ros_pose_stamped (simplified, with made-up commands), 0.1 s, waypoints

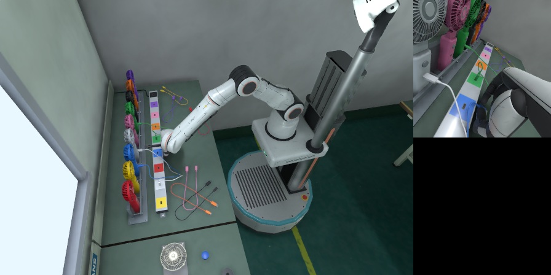R 701 -82 24, 15 -8 -99, -12 -99 6, 1, tips 24 50 154, 26 81 157, 9 62 97, -14 58 86, -30 57 78. Base. Camera 669 787 1137, -15 -62 -77, -97 24 -1
pose: {position: {x: 0.7013, y: -0.0823, z: 0.0239}, orientation: {x: 0.995, y: -0.059, z: 0.076, w: 0.035}}
gripper: {position: 0.0007}
thumb: {thumb_x: 0.0244, thumb_y: 0.0497, thumb_z: 0.1542}
index: {index_x: 0.0259, index_y: 0.0813, index_z: 0.1566}
middle: {middle_x: 0.0091, middle_y: 0.0620, middle_z: 0.0967}
ring: {ring_x: -0.0139, ring_y: 0.0583, ring_z: 0.0860}
little: {little_x: -0.0304, little_y: 0.0568, little_z: 0.0780}
base: {forward: 0.0000, left: 0.0000, turn_left: 0.000}

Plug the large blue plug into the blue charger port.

pose: {position: {x: 0.7047, y: -0.0803, z: 0.0202}, orientation: {x: 0.995, y: -0.055, z: 0.077, w: 0.034}}
gripper: {position: 0.0000}
thumb: {thumb_x: 0.0251, thumb_y: 0.0519, thumb_z: 0.1533}
index: {index_x: 0.0266, index_y: 0.0790, index_z: 0.1558}
middle: {middle_x: 0.0091, middle_y: 0.0620, middle_z: 0.0966}
ring: {ring_x: -0.0141, ring_y: 0.0580, ring_z: 0.0860}
little: {little_x: -0.0299, little_y: 0.0568, little_z: 0.0779}
base: {forward: 0.0000, left: -0.0002, turn_left: 0.000}
